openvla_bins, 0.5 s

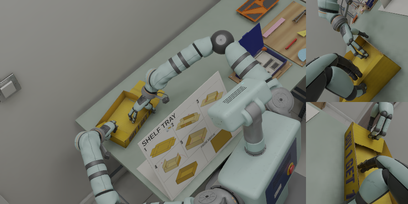R -39 59 1735, 18 58 79, -91 40 -9, 81, tips 13 -7 103, 18 90 104, 3 90 105. L -167 128 1660, 4 33 94, -50 83 -27, 15, tips 13 -28 102, 18 -54 103, 4 -58 103. Base. Camera 2340, -6 -55 -83

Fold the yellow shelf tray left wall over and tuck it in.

128 128 128 128 128 128 255 127 124 127 128 128 128 128 129 128 129 128 130 128 128 128 127 127 140 132 128 118 130 128 125 129 128 128 128
